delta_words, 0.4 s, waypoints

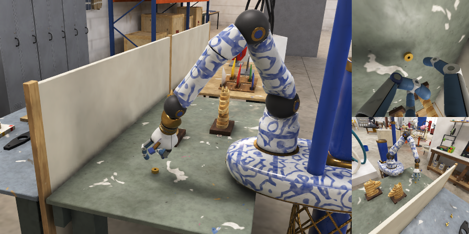R -49 558 1071, -22 91 35, -50 -41 76, 55, tips 0 28 99, 34 20 147, -34 20 147. Base. Camera 627, 1 35 94, 100 -3 0

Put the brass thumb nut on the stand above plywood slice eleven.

R left 1 down 7 tipaway 0 close 4t500500503i497498500m503498500 B500500500
